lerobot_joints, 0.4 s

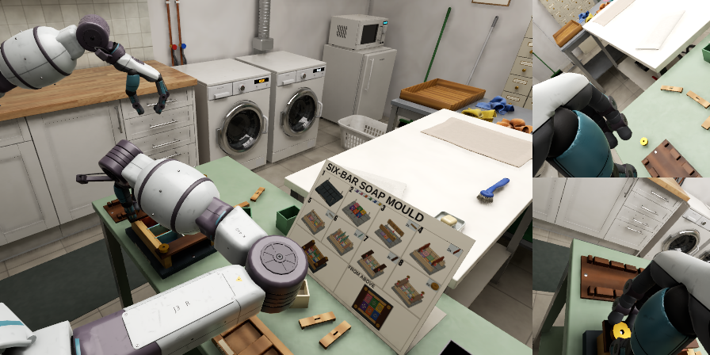R joints 126 28 -76 122 70 -76 47, 607 131 92, 0 0 -100, 67 74 0, 15, tips 17 37 152, 34 71 155, 9 75 154. L joints 153 52 -86 90 98 -77 14, 803 243 325, 0 0 -100, -88 47 0, 31, tips 21 -32 153, 34 -83 155, 9 -83 154. Torso joints 261. Base. Camera 116 -647 728, 72 46 -52, 56 -83 4
{"right_j1.pos": 125.7, "right_j2.pos": 27.7, "right_j3.pos": -75.8, "right_j4.pos": 121.5, "right_j5.pos": 69.5, "right_j6.pos": -76.0, "right_j7.pos": 47.0, "right_grip.pos": 13, "right_thumb_x.pos": 17.2, "right_thumb_y.pos": 37.5, "right_thumb_z.pos": 152.2, "right_index_x.pos": 33.9, "right_index_y.pos": 71.0, "right_index_z.pos": 154.6, "right_middle_x.pos": 8.5, "right_middle_y.pos": 75.2, "right_middle_z.pos": 154.2, "left_j1.pos": 152.7, "left_j2.pos": 51.6, "left_j3.pos": -86.1, "left_j4.pos": 90.4, "left_j5.pos": 98.1, "left_j6.pos": -77.5, "left_j7.pos": 14.2, "left_grip.pos": 26, "left_thumb_x.pos": 21.1, "left_thumb_y.pos": -32.2, "left_thumb_z.pos": 152.9, "left_index_x.pos": 34.1, "left_index_y.pos": -83.3, "left_index_z.pos": 154.6, "left_middle_x.pos": 9.1, "left_middle_y.pos": -83.3, "left_middle_z.pos": 154.1, "t1.pos": 261.3, "forward.pos": 0.0, "left.pos": 0.0, "turn_left.pos": 0.0}

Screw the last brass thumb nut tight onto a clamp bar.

{"right_j1.pos": 127.2, "right_j2.pos": 25.0, "right_j3.pos": -77.3, "right_j4.pos": 123.3, "right_j5.pos": 62.9, "right_j6.pos": -85.9, "right_j7.pos": 66.2, "right_grip.pos": 0, "right_thumb_x.pos": 27.2, "right_thumb_y.pos": 63.5, "right_thumb_z.pos": 144.2, "right_index_x.pos": 30.8, "right_index_y.pos": 57.6, "right_index_z.pos": 149.6, "right_middle_x.pos": 8.1, "right_middle_y.pos": 62.4, "right_middle_z.pos": 148.2, "left_j1.pos": 152.7, "left_j2.pos": 51.5, "left_j3.pos": -86.1, "left_j4.pos": 90.4, "left_j5.pos": 98.1, "left_j6.pos": -77.5, "left_j7.pos": 14.3, "left_grip.pos": 26, "left_thumb_x.pos": 21.4, "left_thumb_y.pos": -31.6, "left_thumb_z.pos": 152.8, "left_index_x.pos": 34.1, "left_index_y.pos": -83.3, "left_index_z.pos": 154.6, "left_middle_x.pos": 9.2, "left_middle_y.pos": -83.2, "left_middle_z.pos": 154.1, "t1.pos": 261.3, "forward.pos": 0.0, "left.pos": 0.1, "turn_left.pos": 0.0}
